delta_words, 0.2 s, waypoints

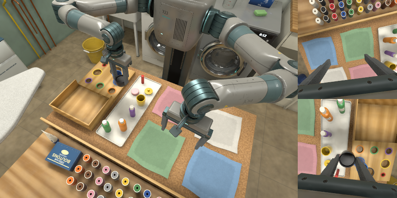R -134 634 558, 0 100 -1, -85 0 53, 59. L 128 581 230, 0 100 0, -85 0 53, 128. Base. Camera 1585, 1 82 57, 100 -2 0

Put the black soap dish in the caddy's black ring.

R left 25 away 69 tipaway 1 close 4 L right 0 tipaway 0 B500500500
